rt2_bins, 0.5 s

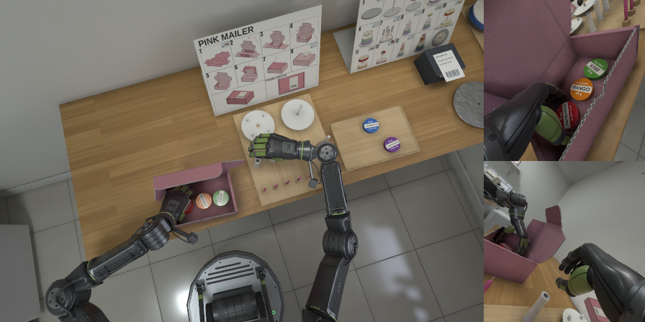R 598 -211 120, 23 69 -68, 21 65 73, 15, tips 15 32 124, 21 61 125, 4 62 125, -12 63 122, -27 64 110. L 496 59 17, 1 -1 -100, -88 47 -1, 73, tips 15 -2 124, 21 -91 125, 4 -90 125, -12 -91 121, -27 -91 109. Base. Camera 376 -121 1050, 22 -4 -97, -21 -98 0

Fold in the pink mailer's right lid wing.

0 122 157 126 127 128 144 216 128 128 128 128 128 128 128 128 128 128 128 128 128 128 128 128 128 128 128 128 128 67 127 127 129 128 128 128 128 127 129 128 128 128 128 128 128 128 128 128
